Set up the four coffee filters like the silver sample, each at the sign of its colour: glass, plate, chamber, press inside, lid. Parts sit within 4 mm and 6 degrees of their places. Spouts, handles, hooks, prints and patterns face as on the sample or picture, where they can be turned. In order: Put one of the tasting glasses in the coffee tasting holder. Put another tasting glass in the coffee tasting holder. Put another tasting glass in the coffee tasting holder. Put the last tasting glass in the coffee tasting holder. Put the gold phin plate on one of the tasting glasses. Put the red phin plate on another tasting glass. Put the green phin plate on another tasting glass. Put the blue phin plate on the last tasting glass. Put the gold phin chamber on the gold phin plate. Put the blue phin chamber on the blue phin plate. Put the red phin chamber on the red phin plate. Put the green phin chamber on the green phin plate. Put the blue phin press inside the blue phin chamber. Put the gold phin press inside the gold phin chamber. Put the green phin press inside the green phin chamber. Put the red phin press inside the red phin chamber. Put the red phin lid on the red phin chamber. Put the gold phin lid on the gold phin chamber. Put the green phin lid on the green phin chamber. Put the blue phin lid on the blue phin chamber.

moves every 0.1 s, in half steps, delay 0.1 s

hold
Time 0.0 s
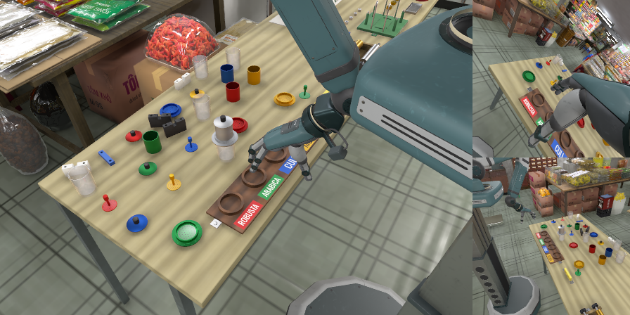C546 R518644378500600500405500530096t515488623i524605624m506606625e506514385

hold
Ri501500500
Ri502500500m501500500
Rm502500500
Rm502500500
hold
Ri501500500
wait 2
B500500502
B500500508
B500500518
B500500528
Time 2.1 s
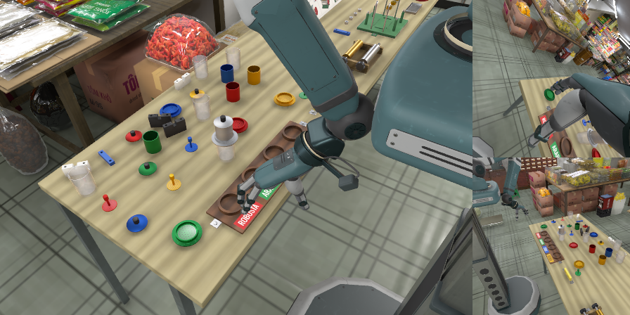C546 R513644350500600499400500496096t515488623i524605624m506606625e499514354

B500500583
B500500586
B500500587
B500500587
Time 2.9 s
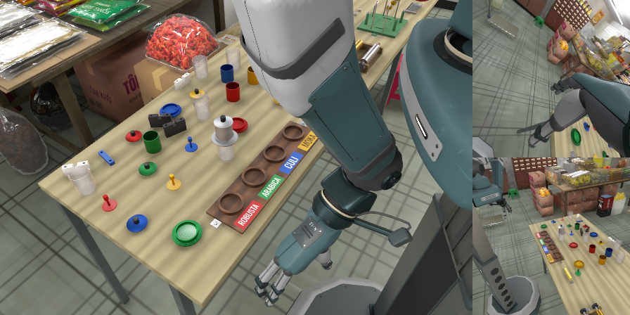C546 R522644312500600500414500450096t515488623i524605624m506606625e508514309

B500500575
B500500570
B500500564
B500500557
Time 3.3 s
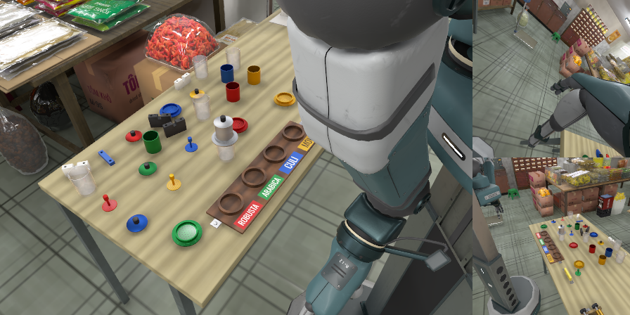C546 R531644298500600500426500433096t515488623i524605624m506606625e519514292

B500500550
B500500542
R499500502 B500500534
B500500525
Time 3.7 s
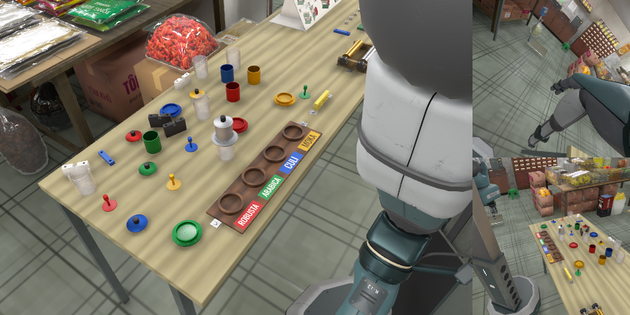C546 R538644291500600500435500424096t515488623i524605624m506606625e526514283

B500500516
hold
B494500501
B482500500
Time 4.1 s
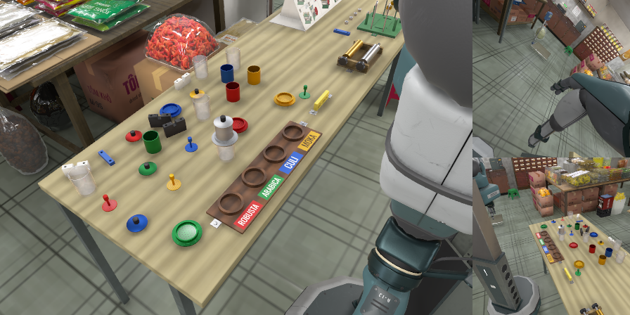C546 R540644289500600500437500422096t515488623i524605624m506606625e529514281

B468500500
B456500500
B445500500
B438500500
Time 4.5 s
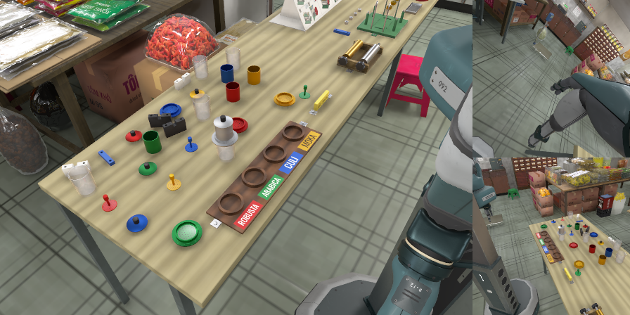C546 R556644294500600500437500422096t515488623i524605624m506606625e545514286

B435500500
B435500500
B437500501
B443500501
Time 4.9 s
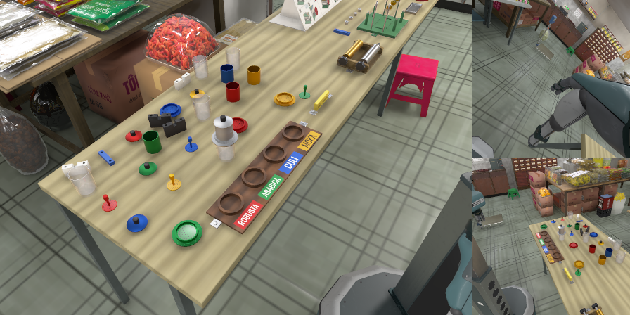C546 R582644302500600500437500422096t515488623i524605624m506606625e570514293

B453500500
B465500500
R496500499 B478500500
B491500499
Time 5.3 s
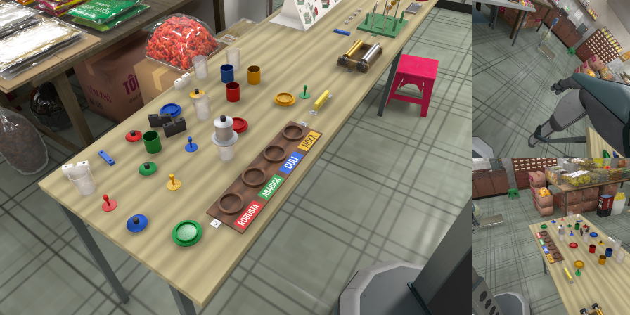C546 R597644306500600500437500422096t515488623i524605624m506606625e585514298

B499500494
B502500485
B501500474
B500500463
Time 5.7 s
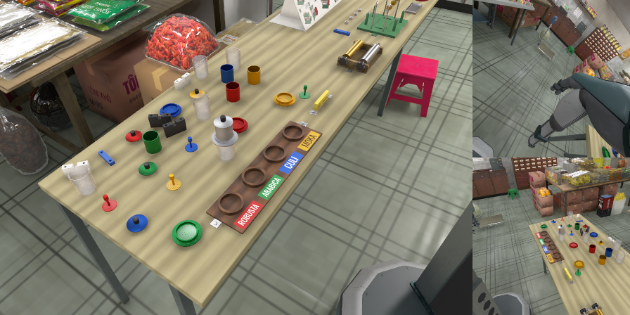C546 R595644308500600500434500425096t515488623i524605624m506606625e583514300

R501500503 B499500454
B500500446
B500500439
B500500432
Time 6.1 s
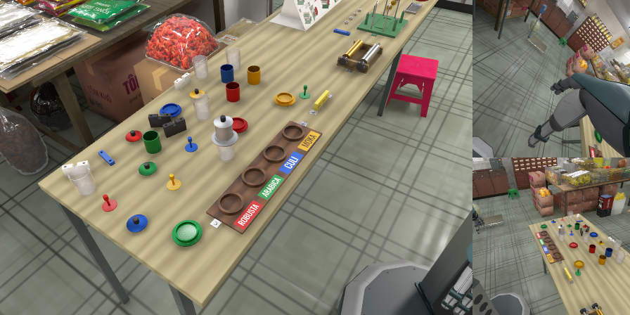C546 R587644317500600500424500435096t515488623i524605624m506606625e574514311

B500500426
B500500421
B500500417
B500500415
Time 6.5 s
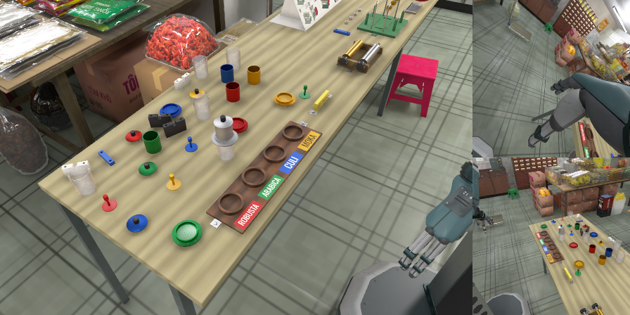C546 R578644333500600500411500454096t515488623i524605624m506606625e564514330

B500500414
B500500415
B500500416
B500500419
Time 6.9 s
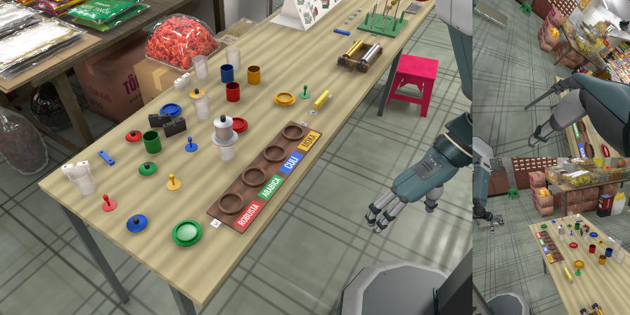C546 R572644349500600500403500474096t515488623i524605624m506606625e558514346

B500500422
B500500427
B500500434
B500500441
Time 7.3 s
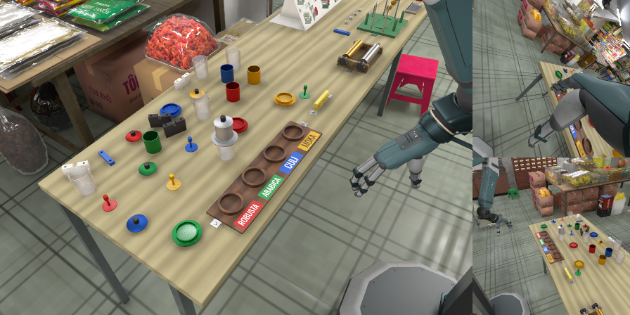C546 R571644369500600500400500498096t515488623i524605624m506606625e557514372

B500500449
B500500457
B500500467
B500500477
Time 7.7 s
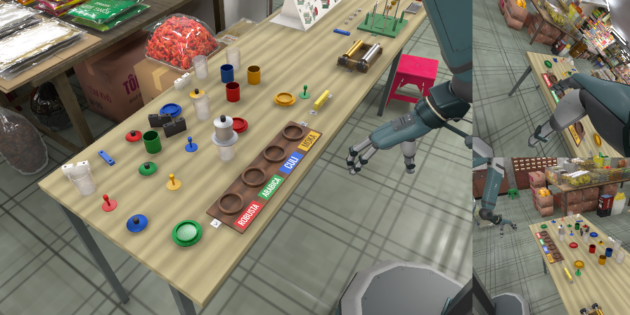C546 R572644379500600500401500510096t515488623i524605624m506606625e558514384

B500500487
R499500497 B502500495
B510500500
B522500501
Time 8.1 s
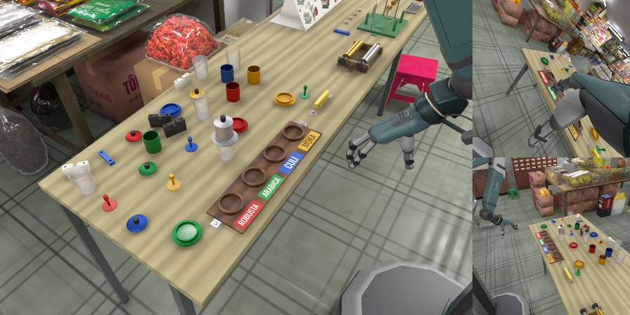C546 R571644381500600500401500513096t515488623i524605624m506606625e558514387

B534500501
B545500500
R498500503 B554500500
B562500500
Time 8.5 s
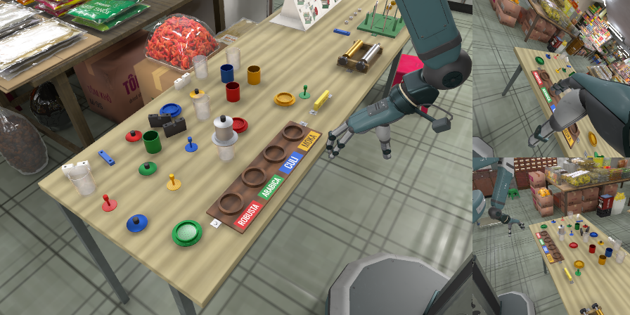C546 R558644393500600500401500513096t515488623i524605624m506606625e545514399

B566500500
B569500499
B569500499
B566500499
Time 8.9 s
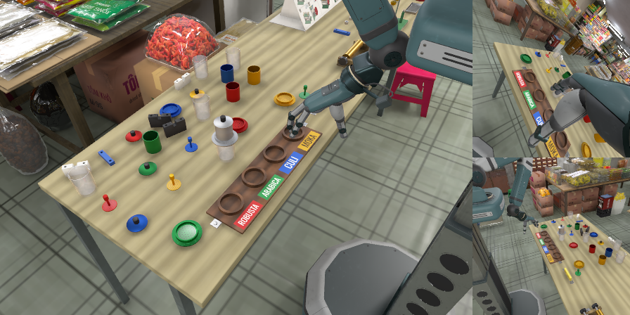C546 R537644412500600500401500513096t515488623i524605624m506606625e524514417

B561500500
B553500500
B544500500
B533500500
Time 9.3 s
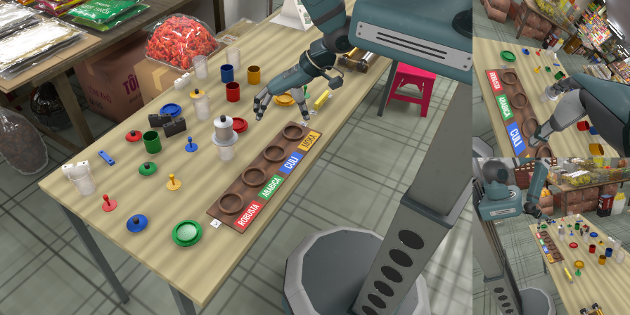C546 R520644427500600499401500513096t515488623i524605624m506606625e507514432

B522500500
hold
hold
hold
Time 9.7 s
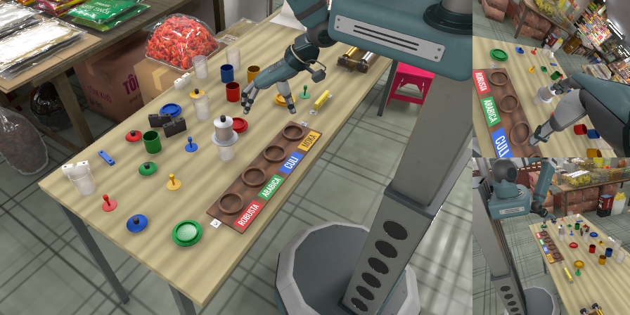C546 R516644431500600500401500513096t515488623i524605624m506606625e503514436

hold
hold
hold
hold
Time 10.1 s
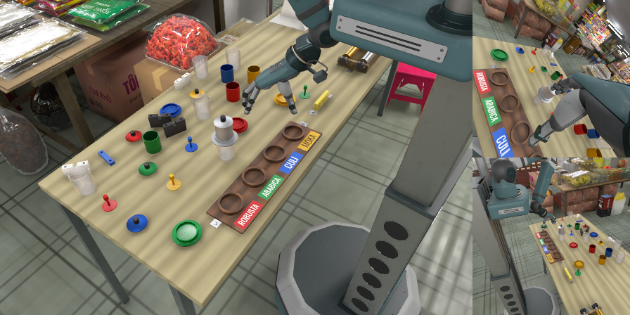C546 R516644431500600500401500513096t515488623i524605624m506606625e503514436

hold
R473492497500496500500t500511501i500492501m500488500
R443484491500494500500
R415474487500492500500t500507501i500493501m500490500
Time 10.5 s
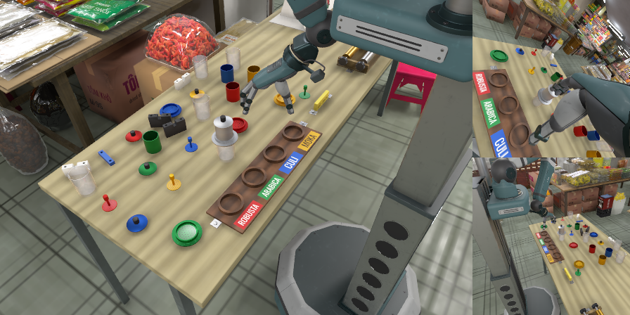C546 R511643430500600500401500511087t515496624i524599625m506597625e505509434

R400470484500490500500t500504500i500495500
R389468483500490500500t500503500i500498500
R387468482500492500500t500509501i500497501m500497500
R385468481499494502500t500502500i500499500m500498500
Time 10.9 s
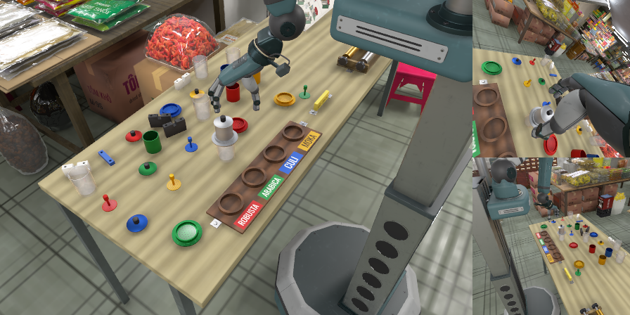C546 R489637426500600500400500504078t515501625i524595626m506593625e510496429

R385470481499494502500t500499500m501500500
R387472482499494502500m500501500
R387472482m500501500
R385474481499496502500
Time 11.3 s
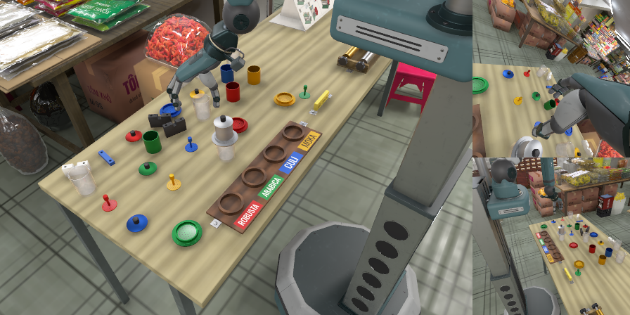C546 R469632423500600500400500501077t515501625i524593626m506593625e512492427

R384474483502496501500
R386476484502496501500
R387476482501496503500
R387478482
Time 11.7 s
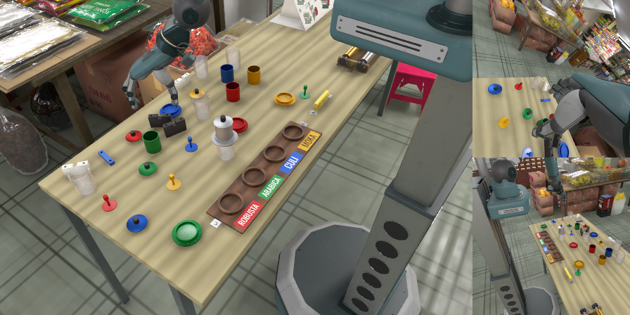C546 R442626419500600500400500498077t515501625i524594626m506593625e511495424

R385476481499498502500
R384478483500498500500
R384480483502496501500
R384482483
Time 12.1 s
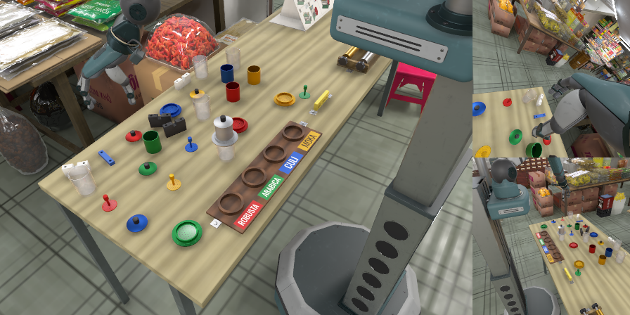C546 R418622415500600500400500496077t515501625i524594626m506593625e506504423

R384482483501498503500
R387484482
R393486484
R417490488499500504500
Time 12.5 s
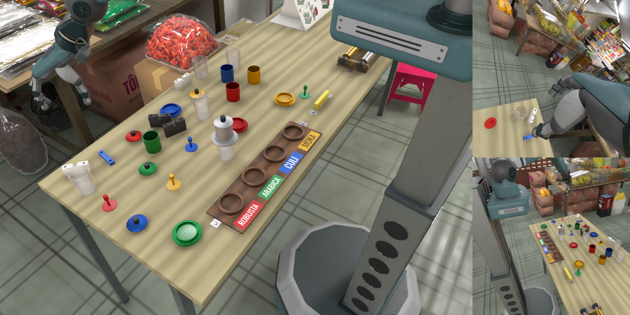C546 R395619412500600500400500494077t515501625i524594626m506593625e501523421

R445492492
R472496496501500503500
hold
hold
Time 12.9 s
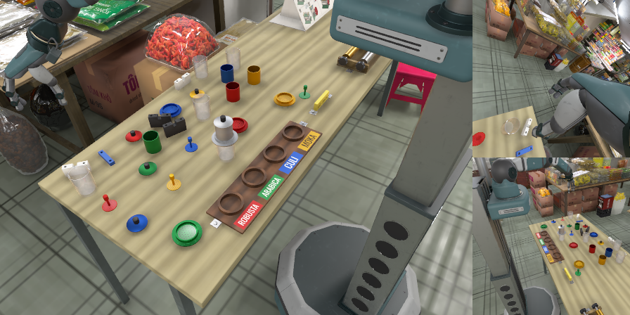C546 R388618410499600500400499494077t515501625i524594626m506593625e500535421

hold
hold
R500504500
R500514500e503514499
R500526500500500500500e500526500
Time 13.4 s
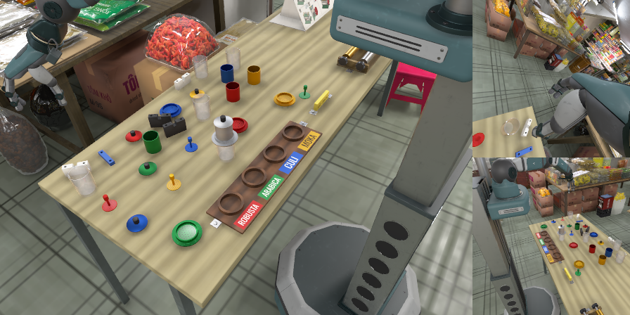C546 R388618410499600500400499494077t515501625i524594626m506593625e500536421

R500538500e500536500
R500544500e500542500
R502546501e500544500
R502542501e500540500
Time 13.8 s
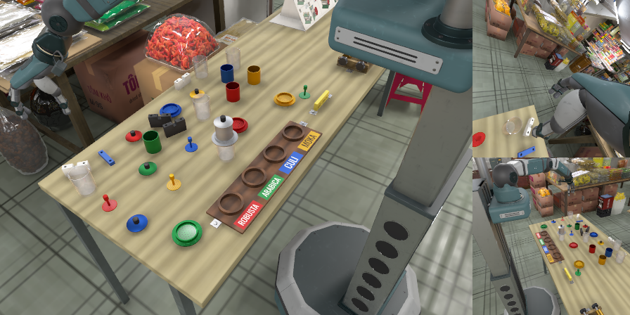C546 R388626410498600500400498494077t515501625i524594626m506593625e500544421

R500536500e500536500
R500534500e500536500
R500534500e500536500
R502536501e499536502
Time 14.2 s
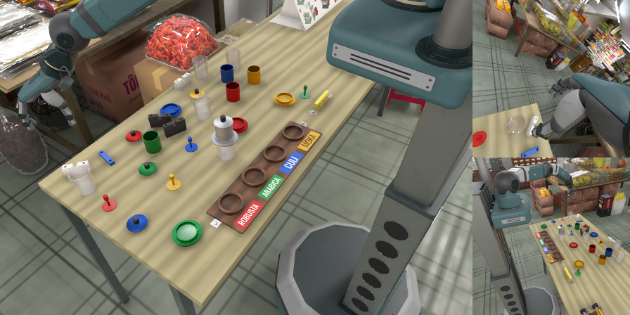C546 R388634410499600500400499494077t515501625i524594626m506593625e500552421

R502534501e499534502
R500528500e499528502
R500526500e498528499
R500524500e498526499
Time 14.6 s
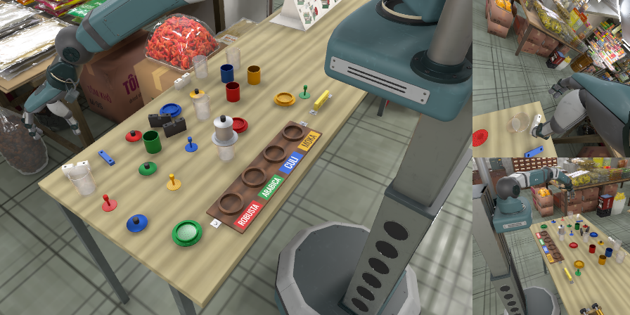C546 R388641410499600500400499494077t515501625i524594626m506593625e500558421

R500528500e500528500
R500530500e500530500
R500532500e500530500
R500532500e500532500
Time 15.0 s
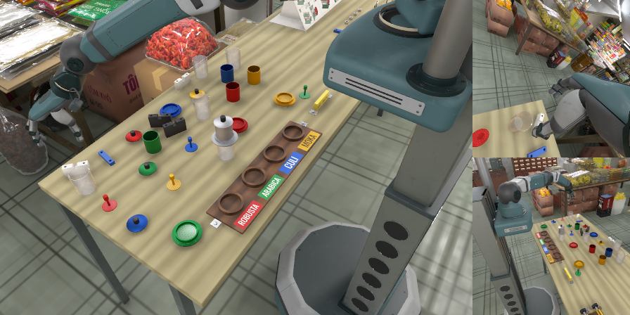C546 R388647410499600500400499494077t515501625i524594626m506593625e500564421

R500532500e500532500
R502534501e499534502
R502532501e499530502
R500526500e500526500
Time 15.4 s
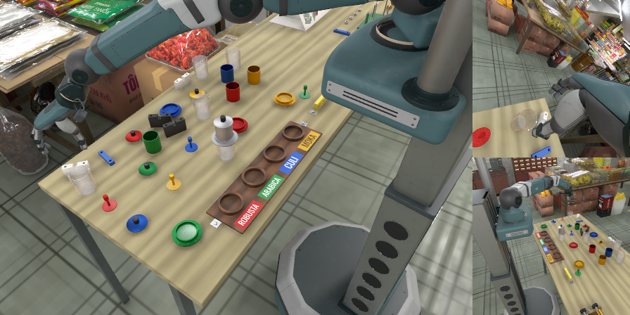C546 R388654410499600500400499494077t515501625i524594626m506593625e500571421

R500526500e497530501
R500530500e500532500
R500532500e500532500
R500528500e499530502
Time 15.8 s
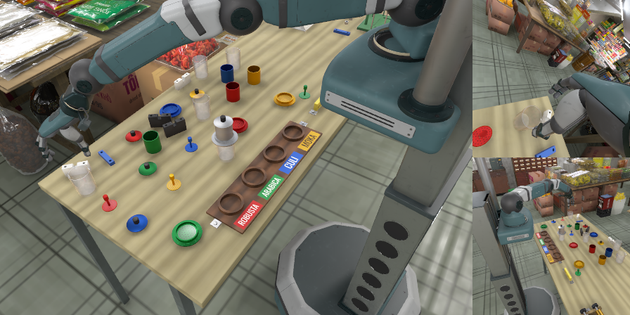C546 R388660410499600500400499494077t515501625i524594626m506593625e500577421

R500526500e499528502
R502526501e499526502
R502522501e499520502
R500516500e499514502
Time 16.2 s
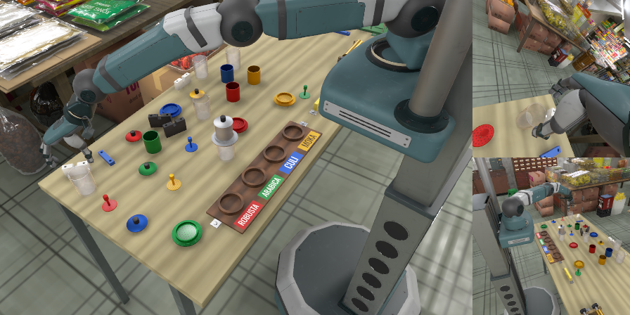C546 R388665410499600500400499494077t515501625i524594626m506593625e500582421

R500516500e497520501
R500522500e497524501
R500520500e499520502
hold
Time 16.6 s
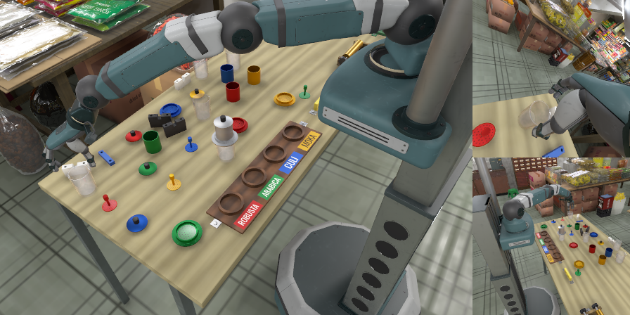C546 R388669410499600500400499494077t515501625i524594626m506593625e500587421

hold
Re499502502
hold
hold
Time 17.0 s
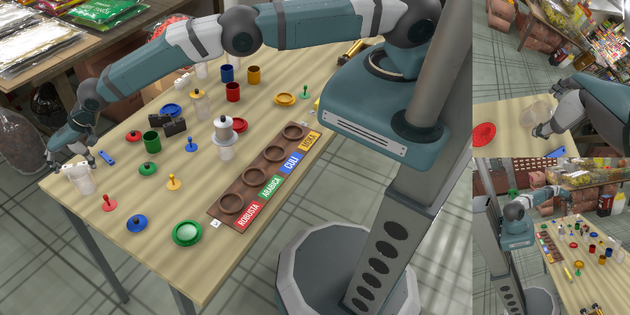C546 R388670410499600500400499494077t515501625i524594626m506593625e500587421

R502516501t500503500i500496500m500495500
R501534503t500504500
R499544502i500496500m500495500
R500542500t500504500i500496500m500495500
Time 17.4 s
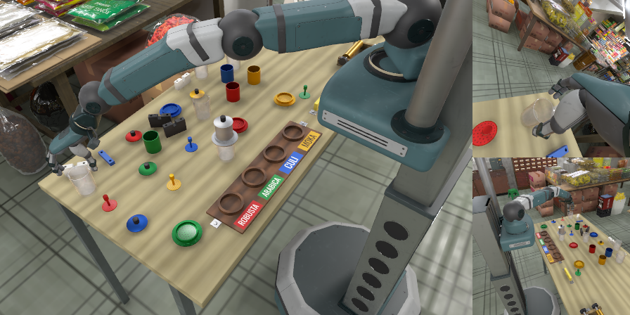C546 R388674411499600500400499494071t515503625i524590626m506589625e500593421

R500532500t500504500i500496500m500495500
R502520501i500496500m500495500
Rt500503500i500496500m500495500
R500502500t500504500i500496500m500495500
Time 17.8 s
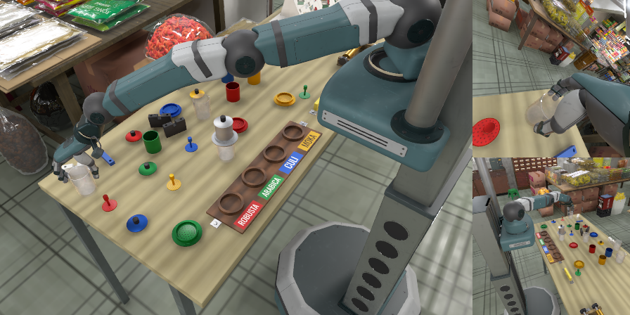C546 R388680411499600500400499494062t515507625i524586626m506583625e501599421

Ri500496500m500495500
Rt500504500i500495500m500495500
Rt500504500i500495500m500501500
Rt500499500i500495500
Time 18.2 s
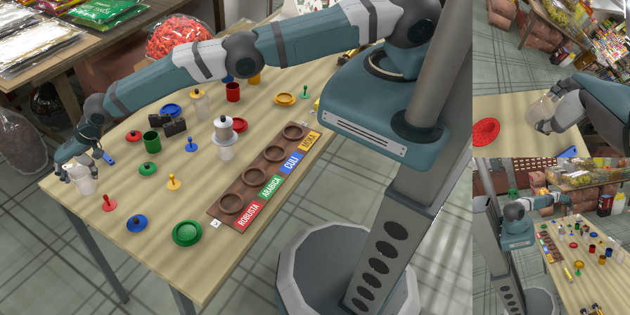C546 R388680411499600500400499494054t515511625i524580626m506578626e501600421

Ri500495500m500502500
Rt500502500i500499500m500498500
Rt500509499i500498499m500495499
Rt501515498i499496499m500493498
R500496500i499494499m500494498
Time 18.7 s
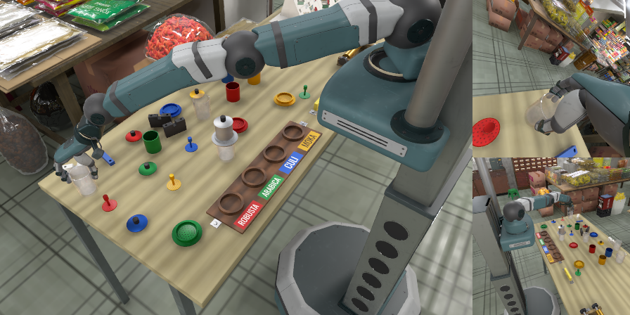C546 R388680411499600500400499494051t515512624i524578625m506578625e501600421

R504474501t501514498i499492499m500492498
R514452500m500492499
R539440502
R565444503
